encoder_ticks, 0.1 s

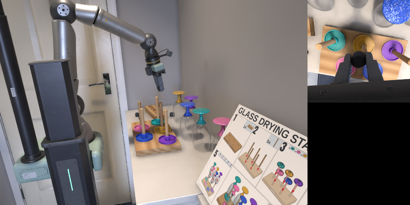R joints 63 1 -18 118 2 50 -5, 112 -414 252, 5 -20 -98, -97 -24 -1, 23. Torso joints 481. Base. Camera -923 -211 489, 95 -15 -28, -18 -98 -8
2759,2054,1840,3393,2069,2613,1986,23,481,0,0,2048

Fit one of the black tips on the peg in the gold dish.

2770,2044,1828,3417,2068,2602,1964,0,481,0,0,2048
